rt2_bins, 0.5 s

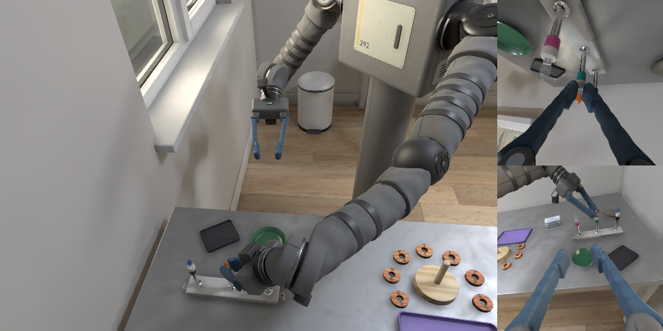R 516 29 989, 60 72 -35, 77 -64 0, 38. L 753 218 911, 21 -66 -72, 95 30 0, 8. Camera 897 621 1583, -35 -65 -67, -83 55 -9

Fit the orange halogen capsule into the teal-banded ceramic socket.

0 128 128 128 128 128 128 177 128 128 120 128 128 128 255
